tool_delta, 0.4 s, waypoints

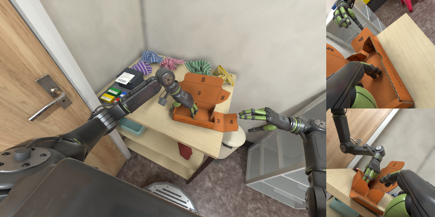R 376 482 300, -70 66 25, -62 -75 23, 96, tips 15 -10 124, 24 104 125, 6 105 125, -10 40 66, -21 39 60. L 95 511 385, -4 99 10, -96 -7 26, 96, tips 15 11 123, 24 -104 125, 6 -104 125, -10 -40 66, -21 -39 59. Base. Camera 1335, 0 78 62, 100 0 0

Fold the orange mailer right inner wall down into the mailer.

R499509497494500500500t500501500i500501499m500500500r500500501l500500500 L501494506t499499501i500500500m500499500r500500500l499500500 B500500500
